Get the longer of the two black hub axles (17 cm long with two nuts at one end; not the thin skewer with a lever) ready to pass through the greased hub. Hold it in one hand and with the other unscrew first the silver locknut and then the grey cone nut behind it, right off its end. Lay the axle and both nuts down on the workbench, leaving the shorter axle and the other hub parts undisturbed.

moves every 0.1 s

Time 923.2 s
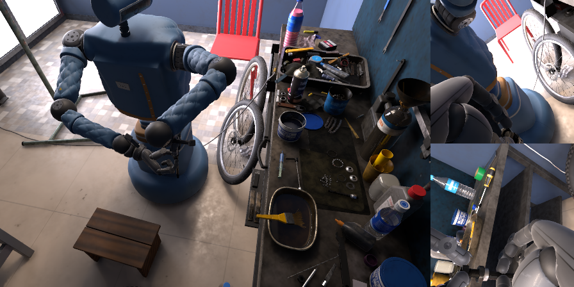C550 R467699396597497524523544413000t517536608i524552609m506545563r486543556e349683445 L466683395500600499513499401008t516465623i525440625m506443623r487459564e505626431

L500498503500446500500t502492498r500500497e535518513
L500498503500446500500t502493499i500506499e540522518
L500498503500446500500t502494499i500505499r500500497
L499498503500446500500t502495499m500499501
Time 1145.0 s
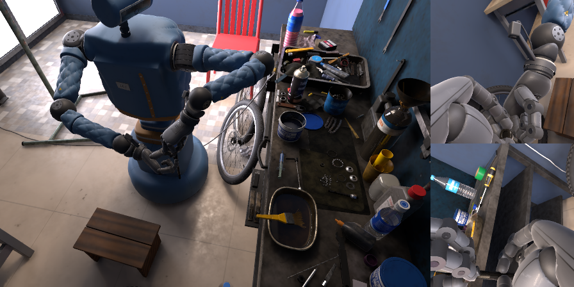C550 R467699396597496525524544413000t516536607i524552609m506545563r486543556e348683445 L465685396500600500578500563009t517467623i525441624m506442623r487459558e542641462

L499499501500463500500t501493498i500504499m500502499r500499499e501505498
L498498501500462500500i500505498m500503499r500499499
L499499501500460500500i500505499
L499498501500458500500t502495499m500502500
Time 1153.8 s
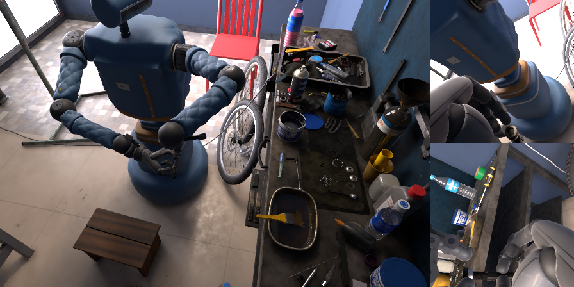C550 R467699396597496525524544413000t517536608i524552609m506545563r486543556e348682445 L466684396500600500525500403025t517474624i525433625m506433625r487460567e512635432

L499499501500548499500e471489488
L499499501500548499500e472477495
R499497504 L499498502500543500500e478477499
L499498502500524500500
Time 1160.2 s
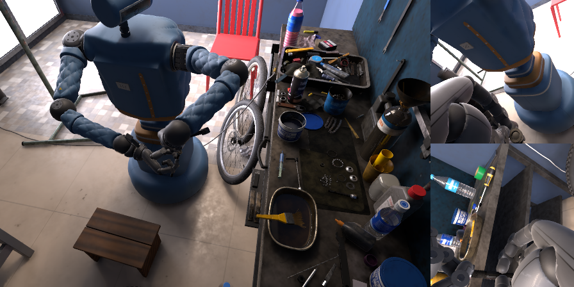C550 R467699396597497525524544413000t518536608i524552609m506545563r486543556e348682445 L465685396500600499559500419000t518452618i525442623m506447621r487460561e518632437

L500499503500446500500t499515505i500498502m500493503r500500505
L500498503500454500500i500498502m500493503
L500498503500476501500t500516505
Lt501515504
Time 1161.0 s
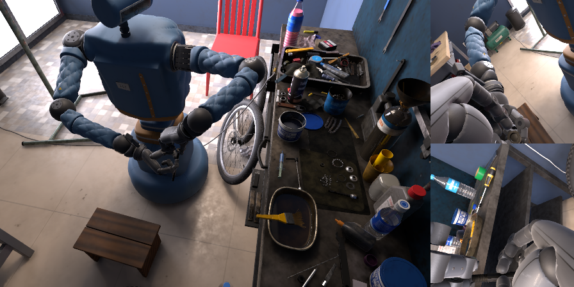C550 R467699396597497525524543413000t517536608i524552609m506545563r486543557e348682445 L466685396499600500595501469017t517474625i525440625m506440625r487460566e531637448

Lt502500500
L499498501500500500500t500496499i500498500m500498500
Lt499500498i501493500m500493500
L499498502500500499500
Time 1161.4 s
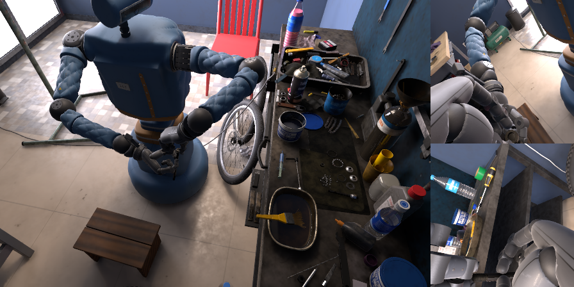C550 R467699396597496525524544413000t517536608i524552609m506545563r486543557e348682445 L466685396499600500595501469019t518473625i525438625m506438625r487460566e531637448

Lt499501498
L499498501500505499500
L500498501500522500500
L499499500499538500500t500499500
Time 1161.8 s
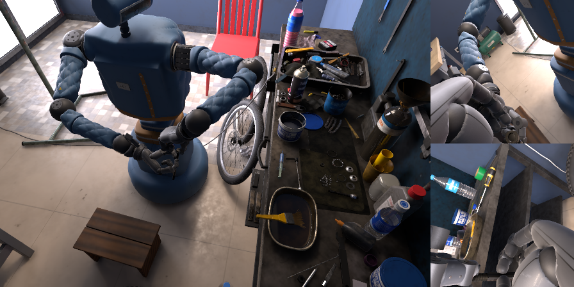C550 R467699396597496525524544413000t517536608i524552609m506545563r486543557e348682445 L466684396500600500593500462025t517474623i525433625m506433625r487460566e528637445

L499499500500545500500e466495471
L499498501500546500500
L499498501500546500500
L499499501500547499500e467497479
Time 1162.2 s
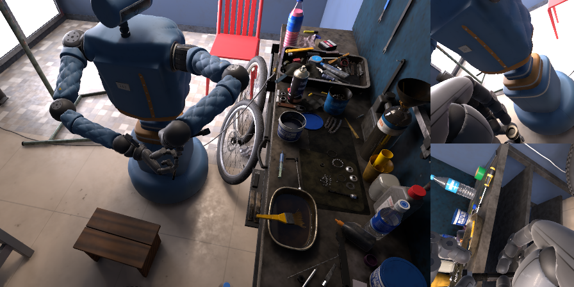C550 R467699396597496525524544413000t517536608i524552609m506545563r486543557e348682445 L466684396499600500548500412024t517474623i525433625m506433625r487460566e515636433

L499499501499547499500
L499498501499546499500e472488489
L499498501500546500500e473477495
L498497501500542500500e476476498
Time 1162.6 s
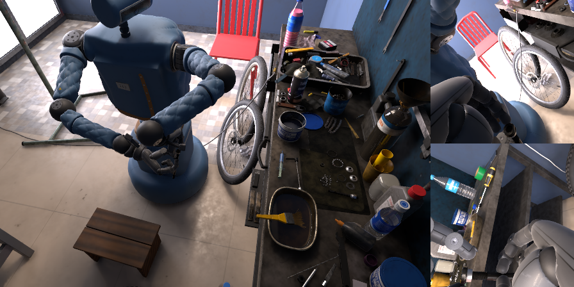C550 R467699396597496525524544413000t517536608i524552609m506545563r486543557e348682445 L466685396500600500470500405024t517473623i525433625m506433625r487460566e504629429

L499498501500524500500
L499499501500507500500
L500499501500501500500i500501499
hold
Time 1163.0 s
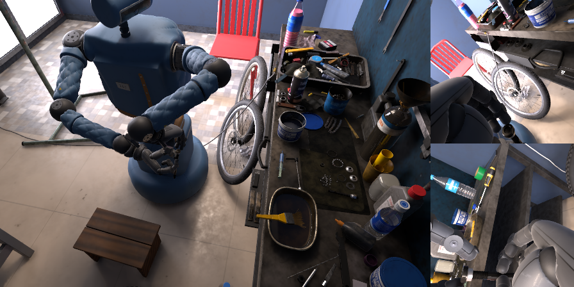C550 R467699396597496525524544413000t517536608i524552609m506545563r486543557e348682445 L466684396500600500450500413024t517473623i525432625m506433625r487460566e501626429

Lt500498501m500503500
L498499501t500496500i500499500m500505500
Lt500496500m500505500
Lt500495500m500505500
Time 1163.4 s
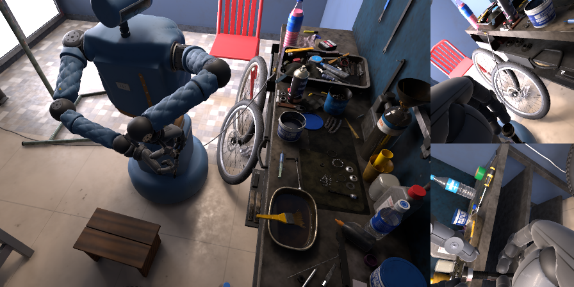C550 R467699396597496525524544413000t517536608i524552609m506545563r486543557e348682445 L465685396500600500450500413020t517471624i526431624m506437625r487460566e501626429

L499499502499494500500t500497499i500501500m500501499
L499499502499474500500t501489497i499506499m500504498r500500498e503503500
L500498502500455500500t502480492i499512497m500508495r500500497
L501498501500448500500t503475490i499514496m500511495e518506507
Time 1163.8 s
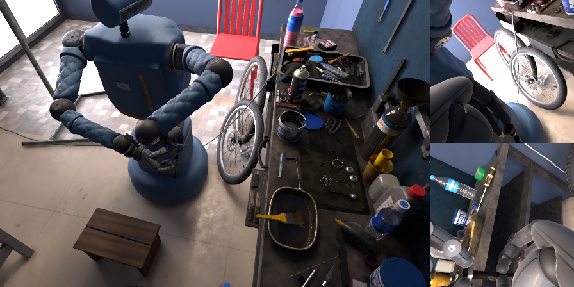C550 R467699396597496525524544413000t517536608i524552609m506545563r486543557e348682445 L465685396500600500485500401007t517462621i525434624m506442623r487460565e504627430

L500499502500446500500t503481491r500500497
L500498502500446500500t503486494i499512497m500506499r500500497e535517514
L501498503500446500500t502492497e541524518
L501499503499446500500t501495499i500506499m500504499r500500497
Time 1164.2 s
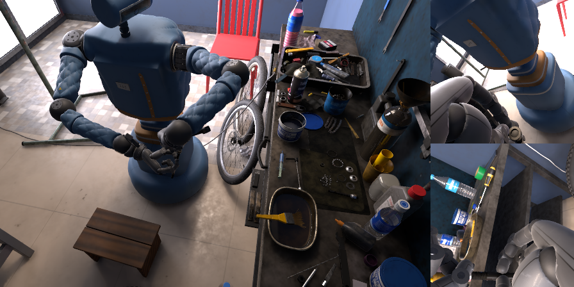C550 R467699396597497525524544413000t517536608i524552609m506545563r486543556e348682445 L466684396501600500563500422000t518450617i525441623m506448621r487460561e519633437

L500499502499446500500t499516507i500496502m500492504r500500505
L499498503500446501500i500499502
L499499503500459501500t499516505m500493503e525506527
L500500503500481500500t500515504
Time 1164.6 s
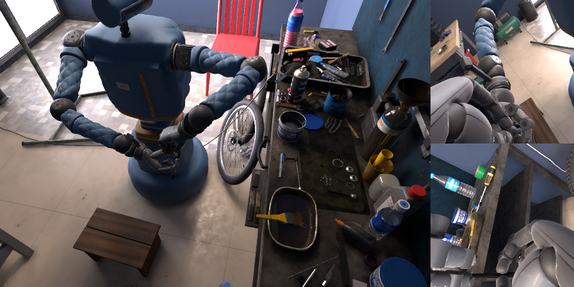C550 R467699397597497525524544413000t517536608i524552609m506545563r486543556e348682445 L465684396500600500598500481001t516458621i525439625m506442624r487460565e533637450

L500500502t501512503r500500501
Lt502509502
hold
L499498502500500500500i500499500m500499500
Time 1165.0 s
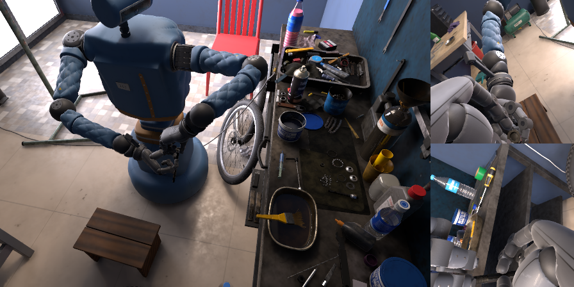C550 R467699396597496525524544413000t516536608i524552609m506545563r486543556e348682445 L466685396500600500599500490016t517472625i525440625m506440625r487460567e534637451

L499498501t501505499i501494500m500494500
Lt501506499i501493500m500493500
L499498501499500500500
L499498502499501500500t499499499
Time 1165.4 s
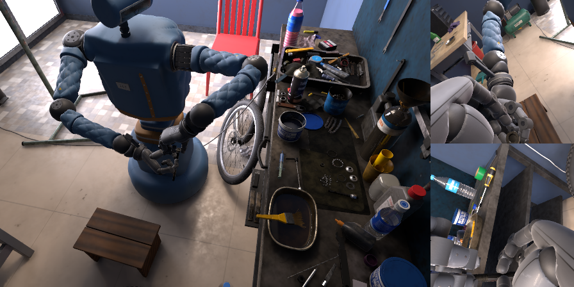C550 R467699396597496525524544413000t516536608i524552609m506545563r486543556e348682445 L465684396500600500599500490027t518478624i525434625m506434625r487460567e534637451

L500498502500518500500t499496500
L500499501500539500500t499496500
L499499500500550500500e465494465
L499499500500552500500
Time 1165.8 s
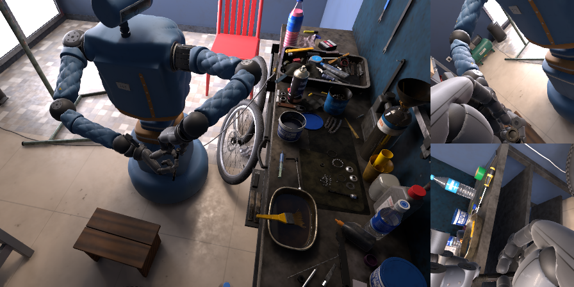C550 R467699396597496525524544413000t516536608i524552609m506545563r486543556e348682445 L466685396500600500583500444025t517474624i525433625m506433625r487460567e526636442

L499498501500552500500e461496469
L500499501500552499500
L500498501499552499500e465497478
L499498501499552499500e468493484
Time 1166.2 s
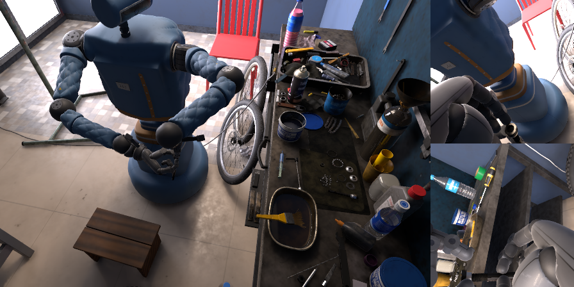C550 R467699396597496525524544413000t517536608i524552609m506545563r486543556e348682445 L466685396499600500518500402025t517474624i525433625m506433625r487460567e511635431

L499498501499552499500e470482491
L498498501500550500500e473475497
L499498501500534500500
L500498501500513500500e492494499
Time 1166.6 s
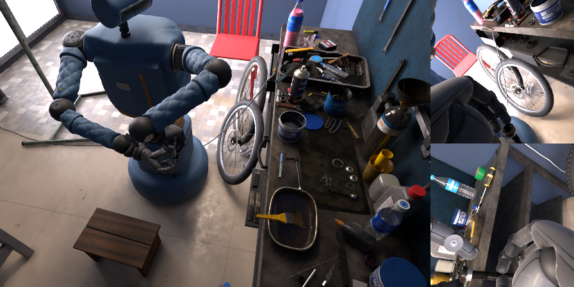C550 R467699396597496525524544413000t517536608i524552609m506545563r486543556e348682445 L465684396500600500455500411025t517474624i525432625m506433625r487460567e502627429

L500499501500502500500
Li500501499
Lt500497500i500502500m500502500
Lt500494500m500505500
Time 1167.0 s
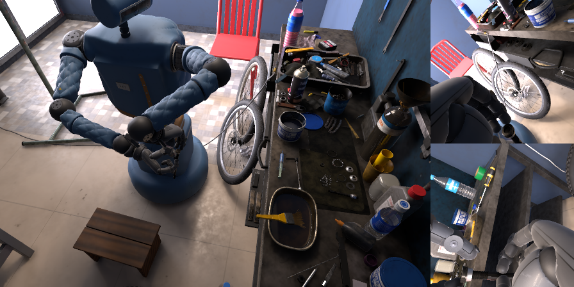C550 R467699396597496525524544413000t517536608i524552609m506545563r486543556e348682445 L466684396500600500450500413024t517474624i525432625m506434625r487460567e501626429

L498499501499500499500i500501500m500505500
Li500502500m500503500
L499499502500498500500t500495498i500505499m500501499r500500499
L499499502500481500500t501488496i499509498m500504498r500500497
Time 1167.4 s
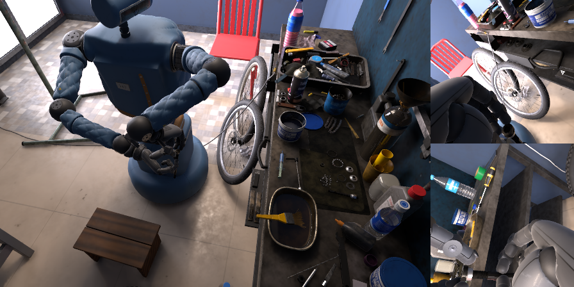C550 R467699396597496525524544413000t517536608i524552609m506545563r486543556e348682445 L465684396500600500451500413016t517468624i525433625m506438625r487460567e501626429

L500499502499459500500t502482493i499512496m500507496e509506501
L500499502499448501500t502483493i499511496m500508496r500500497
L500498502500446501500t502486494r500500497
L500499502500447500500t503486495i499514496m500504499r500500497
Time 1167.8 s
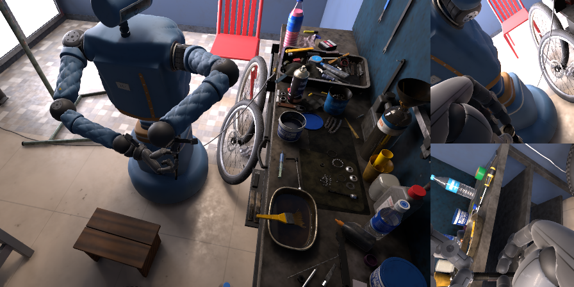C550 R467699396597496525524544413000t517536608i524552609m506545563r486543556e348682445 L466685396500600499510499401004t516461621i525435624m506445621r487460563e509629432

L499498502500447500500r500500497e537519517
L499498503500446501500t504488496r500500497
L500499503500445501500t503494499i499510498m500497502
L499498502500446500500t503499500i499507498m500495502r500499497
